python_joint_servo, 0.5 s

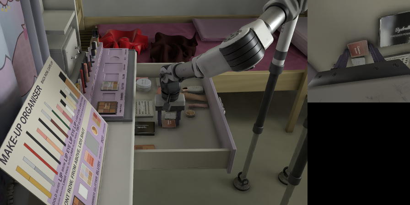R joints -44 83 130 110 113 56 24, 619 -42 14, 0 1 -100, 99 -16 0, 61. Torso joints 665. Base. Camera 884 899 804, -17 -80 -58, -98 20 2
arm.servo_j([-0.775, 1.449, 2.269, 1.912, 1.981, 0.982, 0.422])
arm.gripper.move(0.061)
torso.move(0.665)
base.move(0.000, 0.000, 0.000)

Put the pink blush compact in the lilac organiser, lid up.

arm.servo_j([-0.775, 1.452, 2.267, 1.916, 1.982, 0.986, 0.418])
arm.gripper.move(0.057)
